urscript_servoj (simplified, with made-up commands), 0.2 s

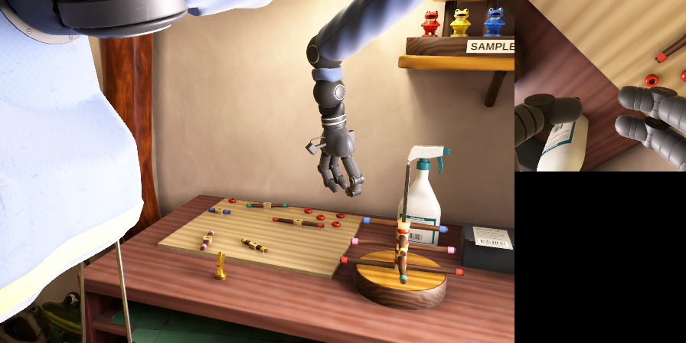R joints 104 36 -125 100 -65 -5 106, 815 -290 149, 15 -15 -98, 69 73 -1, 31, tips 0 -28 159, 15 25 160, -15 26 161. Torso joints 778. Base. Camera -331 -591 524, 87 42 -27, 43 -90 0
servoj([1.8194, 0.6262, -2.1840, 1.7425, -1.1432, -0.0844, 1.8417])
rq_move(203)
set_thumb([0.000, -0.028, 0.159])
set_index([0.015, 0.025, 0.160])
set_middle([-0.015, 0.026, 0.161])
set_torso([0.778])
set_base([0.000, 0.000, 0.0000])

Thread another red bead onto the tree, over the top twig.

servoj([1.7384, 0.5963, -2.1235, 1.6013, -1.1034, -0.0446, 1.6220])
set_middle([-0.015, 0.027, 0.160])
set_base([0.000, 0.000, -0.0002])
